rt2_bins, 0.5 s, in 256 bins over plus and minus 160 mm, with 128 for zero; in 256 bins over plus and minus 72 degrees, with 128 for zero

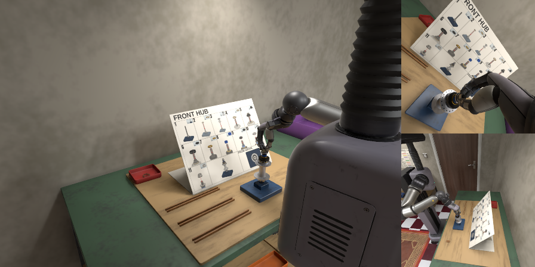R 395 -359 185, -1 1 -100, 95 -32 -1, 8, tips 12 29 104, 20 48 105, 6 51 105, -8 36 47. Base. Camera -14 341 549, 67 -65 -37, -70 -72 -1

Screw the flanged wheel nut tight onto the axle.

0 128 127 128 128 128 28 255 128 128 128 128 128 128 128 128 128 128 128 128 128 128 128
